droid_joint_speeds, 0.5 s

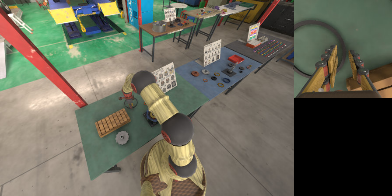R joints -18 28 41 75 -1 36 112, 615 188 32, 0 -1 -100, -100 7 0, 26. Torso joints 307. Base. Camera 50 175 928, 56 -16 -81, -27 -96 0

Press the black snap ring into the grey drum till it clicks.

[0.00, 0.04, 0.00, -0.02, 0.01, -0.01, 0.02, 0.81, 0.000, 0.000, 0.000, 0.000]
